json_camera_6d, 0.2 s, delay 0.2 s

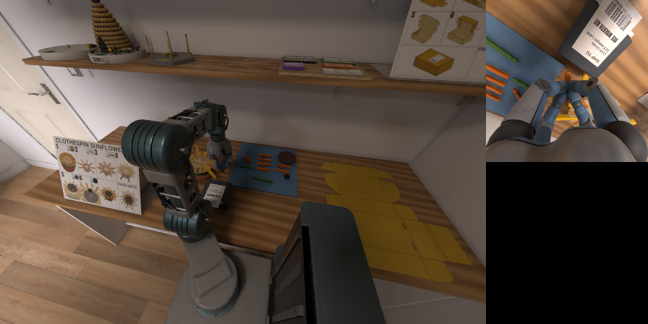R -98 17 752, 0 71 71, -93 -26 27, 4, tips 0 -10 158, 12 0 158, 0 13 159, -14 0 158. Base. Head -78 44. Camera 675, 0 -72 -69
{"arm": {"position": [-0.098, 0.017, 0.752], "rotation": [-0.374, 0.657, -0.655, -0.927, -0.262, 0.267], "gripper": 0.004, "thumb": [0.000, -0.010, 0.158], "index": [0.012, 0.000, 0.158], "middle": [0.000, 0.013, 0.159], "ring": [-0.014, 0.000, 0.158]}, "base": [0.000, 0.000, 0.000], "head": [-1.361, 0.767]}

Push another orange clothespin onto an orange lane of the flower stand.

{"arm": {"position": [-0.214, 0.035, 0.726], "rotation": [-0.808, 0.419, -0.414, -0.589, -0.570, 0.573], "gripper": 0.000, "thumb": [0.000, 0.004, 0.150], "index": [-0.008, 0.000, 0.146], "middle": [0.000, -0.009, 0.146], "ring": [0.006, 0.000, 0.147]}, "base": [0.000, 0.000, 0.000], "head": [-1.360, 0.767]}
